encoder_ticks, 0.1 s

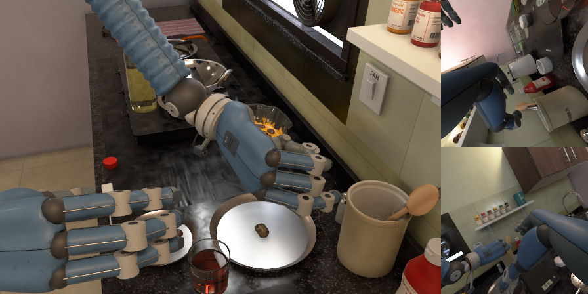R joints 132 17 30 143 -2 89 27, 624 -44 320, 62 70 -35, 78 -51 36, 154, tips 26 -17 196, 37 167 199, 7 168 200, -22 168 194. L joints 122 8 15 87 -51 43 -67, 955 103 235, 97 -2 -23, 2 100 -1, 38, tips 25 -30 188, 28 -119 190, 11 -70 120, -19 -64 106. Torso joints 334. Camera 768 -472 702, -1 82 -57, 100 0 -1
3545,2240,2394,3673,2027,3058,2354,154,26,-17,196,37,167,199,7,168,200,-22,168,194,3431,2145,2218,3037,1469,2534,1282,38,25,-30,188,28,-119,190,11,-70,120,-19,-64,106,334

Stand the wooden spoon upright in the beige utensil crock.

3545,2239,2395,3672,2029,3057,2354,154,26,-17,196,37,167,199,7,168,200,-22,168,194,3495,2152,2209,3131,1498,2548,1253,36,28,-32,188,28,-119,190,11,-70,120,-19,-64,106,334
